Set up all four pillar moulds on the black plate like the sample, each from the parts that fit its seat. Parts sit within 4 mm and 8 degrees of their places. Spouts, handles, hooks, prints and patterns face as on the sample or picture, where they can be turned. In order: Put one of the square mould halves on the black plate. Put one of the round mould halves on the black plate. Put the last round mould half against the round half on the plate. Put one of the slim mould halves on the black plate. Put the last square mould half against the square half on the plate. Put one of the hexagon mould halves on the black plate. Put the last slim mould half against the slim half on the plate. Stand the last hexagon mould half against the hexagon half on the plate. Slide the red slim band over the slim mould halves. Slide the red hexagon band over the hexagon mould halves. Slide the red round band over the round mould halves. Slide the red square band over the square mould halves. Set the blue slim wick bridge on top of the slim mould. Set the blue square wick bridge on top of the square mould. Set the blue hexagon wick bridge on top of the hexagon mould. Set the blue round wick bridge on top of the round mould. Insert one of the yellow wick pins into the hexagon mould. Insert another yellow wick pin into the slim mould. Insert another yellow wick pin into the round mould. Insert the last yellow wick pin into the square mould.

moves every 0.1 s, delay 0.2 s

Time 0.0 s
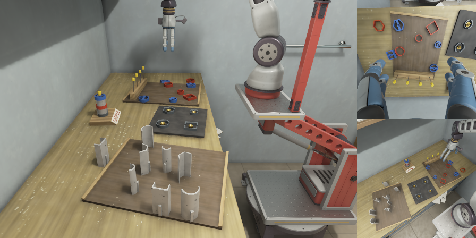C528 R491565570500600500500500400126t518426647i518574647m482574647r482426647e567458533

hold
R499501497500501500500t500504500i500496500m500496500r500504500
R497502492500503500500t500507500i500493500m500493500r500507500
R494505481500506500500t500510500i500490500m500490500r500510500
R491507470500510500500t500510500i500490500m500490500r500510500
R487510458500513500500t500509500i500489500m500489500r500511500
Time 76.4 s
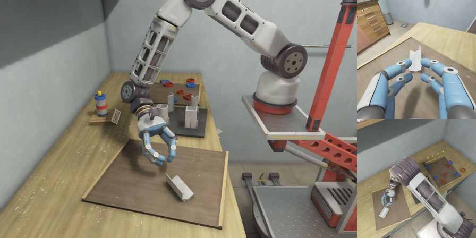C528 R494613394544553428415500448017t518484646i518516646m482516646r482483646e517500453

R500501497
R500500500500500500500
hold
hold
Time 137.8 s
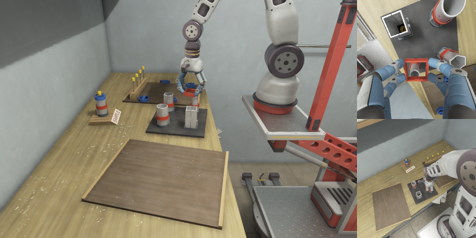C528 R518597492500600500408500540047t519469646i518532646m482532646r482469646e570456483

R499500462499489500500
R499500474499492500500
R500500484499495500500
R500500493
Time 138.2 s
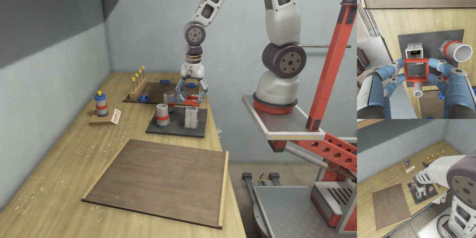C528 R518597472500600500402500520047t519469646i518532646m482532646r482469646e570456475

hold
hold
hold
hold
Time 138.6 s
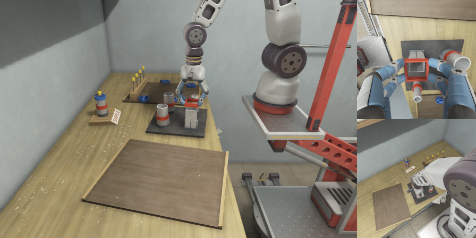C528 R518597468500600499401500515047t519469646i518532646m482531646r482469646e570456474

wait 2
R500504500
R500508501
R500510501
R500509501
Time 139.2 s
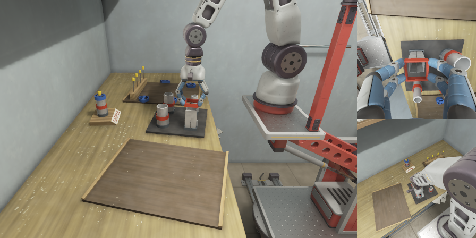C528 R518598468500600499401500515047t519469646i518532646m482531646r482469646e570456474

R499510500
R499511500
R500516499
R500521500
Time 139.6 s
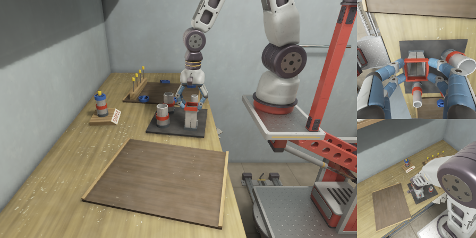C528 R517602468500600499401500515047t519469646i518532646m482531646r482469646e566457473

R500526500
R500525500
R500520500
R500515500
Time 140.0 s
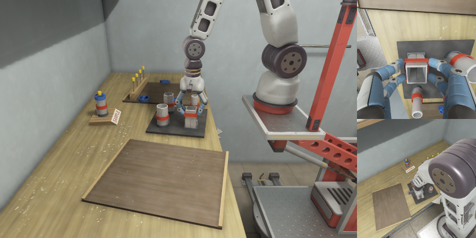C528 R517609468500600499401500515047t519469646i518532646m482531646r482469646e559460473

R501511500
R501509500
R501506500
R500504500
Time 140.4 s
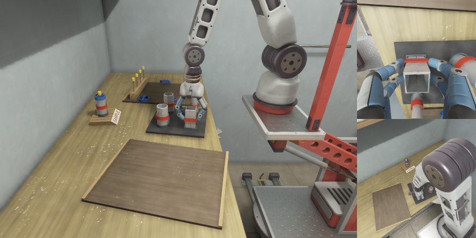C528 R517614468500600499401500515047t519469646i518532646m482531646r482469646e553463472

hold
hold
R500504500
R500505500
R500505500
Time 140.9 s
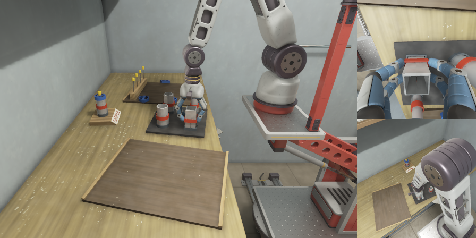C528 R517615468500600499401500515047t519469646i518532646m482531646r482469646e552464472

R500506500
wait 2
R500502500t500508498i500488498m500488498r500512498
R500499500t500503500i500496500m500496500r500504500
Rt500499500i500501500m500501500r500500501
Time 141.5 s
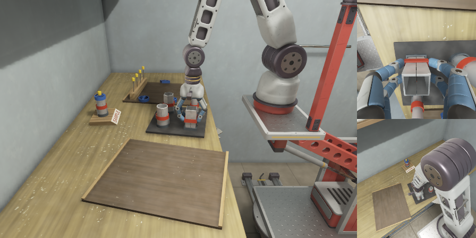C528 R517615468500600499401500515047t519469646i518532646m482531646r482469646e551464472

Rr500499500
R500498500t500499500
R500495500i500501500m500501500r500499500
R500490500t500497500i500503500m500503500r500498500
R500484500t500493500i500507500m500507500r500493500
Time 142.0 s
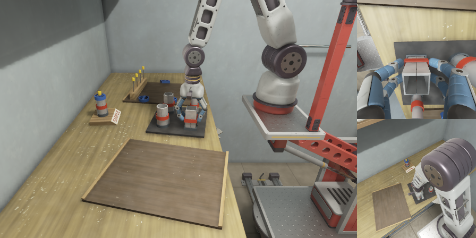C528 R517615468500600499401500515051t519467646i518533646m482533646r482467647e552464472

R500472500
R499463502
R497463510
R494471521
